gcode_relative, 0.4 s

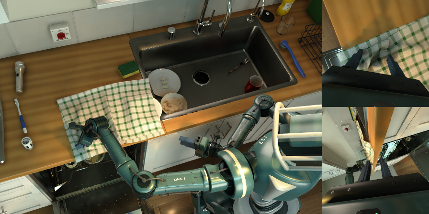R 296 279 936, 66 68 -31, -21 -23 -95, 27. L 448 709 928, 24 41 -88, 85 -53 -1, 71. Camera -150 671 2241, 43 -24 -87, -33 -94 9

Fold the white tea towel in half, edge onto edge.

T2 G91 G1 X-1.1 Y1.4 Z-1.3 A-0.1 B0.3 C0.0 S75.5
